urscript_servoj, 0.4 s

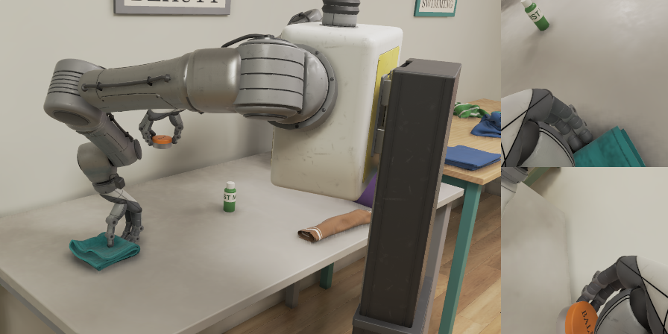R joints 67 81 -94 127 23 -51 57, 603 -332 228, 19 -34 -92, 87 49 0, 49, tips 13 19 134, 25 84 135, 7 85 135, -11 79 132. L joints 82 13 -107 74 109 -38 -37, 573 -85 24, 1 28 -96, 24 93 27, 45, tips 14 -20 134, 25 -81 135, 7 -81 135, -11 -82 131. Torso joints 825. Base. Camera -190 1013 667, 34 -89 -31, -92 -38 7
servoj([1.1624, 1.4088, -1.6344, 2.2205, 0.4067, -0.8943, 0.9888]) # right
rq_move(134) # right
set_thumb([0.013, 0.019, 0.134]) # right
set_index([0.025, 0.084, 0.135]) # right
set_middle([0.007, 0.085, 0.135]) # right
set_ring([-0.011, 0.079, 0.132]) # right
servoj([1.4380, 0.2193, -1.8724, 1.2919, 1.9068, -0.6662, -0.6458]) # left
rq_move(145) # left
set_thumb([0.014, -0.020, 0.134]) # left
set_index([0.025, -0.081, 0.135]) # left
set_middle([0.007, -0.081, 0.135]) # left
set_ring([-0.011, -0.082, 0.131]) # left
set_torso([0.825])
set_base([0.000, 0.000, 0.0000])

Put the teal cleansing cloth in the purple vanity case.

rq_move(171) # right
set_thumb([0.013, 0.036, 0.131]) # right
set_index([0.024, 0.073, 0.133]) # right
set_middle([0.007, 0.079, 0.134]) # right
servoj([1.4587, 0.2005, -1.9019, 1.2878, 1.8889, -0.6830, -0.6039]) # left
rq_move(228) # left
set_thumb([0.016, -0.044, 0.129]) # left
set_index([0.024, -0.068, 0.133]) # left
set_middle([0.007, -0.073, 0.134]) # left
set_ring([-0.011, -0.074, 0.131]) # left
set_base([0.000, 0.000, 0.0002])
